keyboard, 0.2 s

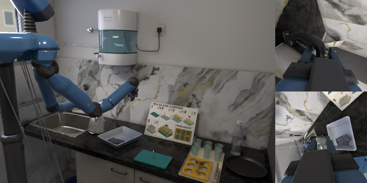R -43 423 1559, -9 67 73, 50 67 -55, 34. L -346 658 1880, 91 40 13, 40 -91 6, 56. Base. Camera 810, 0 23 97, 100 -2 0

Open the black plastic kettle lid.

L> d1 r2 s1 i1 l8 x11
